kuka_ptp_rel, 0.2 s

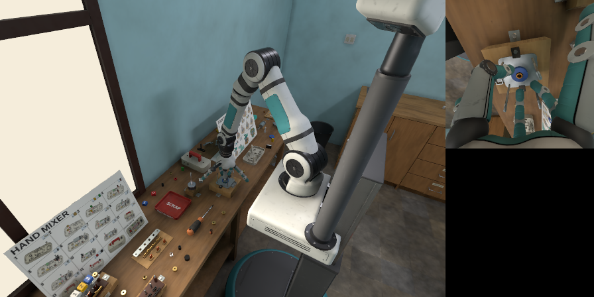R joints 18 35 127 0 18 44, 437 -118 79, 0 0 -100, 47 -88 0, 42, tips 0 -29 147, 113 -36 129, 17 24 147, -17 24 147, -113 -37 129. Torso joints 741. Base. Camera -13 688 958, 40 -69 -60, -86 -51 2

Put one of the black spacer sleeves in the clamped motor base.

PTP_REL {A1 0.00, A2 -0.14, A3 0.12, A4 0.01, A5 0.01, A6 0.00}
GRIP(38.5)
SET_middle({middle_x -1.1, middle_y -1.3, middle_z -0.4})
SET_ring({ring_x 0.8, ring_y -1.1, ring_z -0.2})
